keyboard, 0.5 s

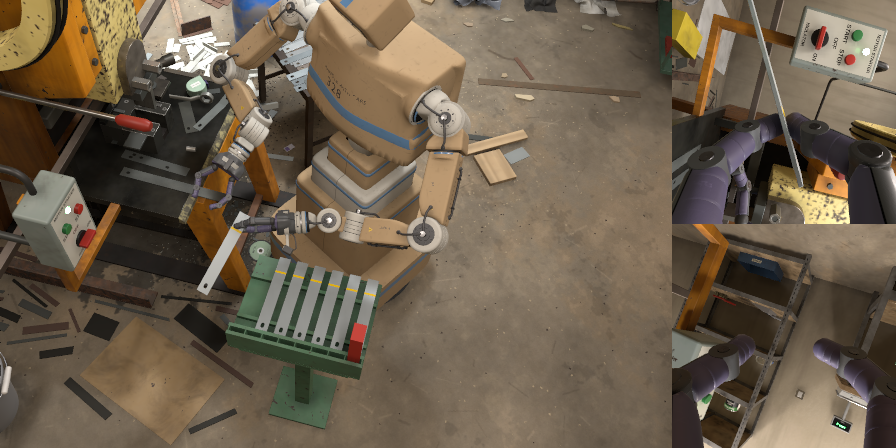R -291 1552 1120, -56 42 -72, 83 33 -45, 41, tips 0 -29 146, 0 29 147. L -179 1489 988, -99 7 -7, -4 -95 -29, 0, tips 0 7 145, 0 -5 146. Base. Camera 1655, 4 83 56, 100 -5 0

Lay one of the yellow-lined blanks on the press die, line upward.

L> a32 r39 s30 i19 q5 l7
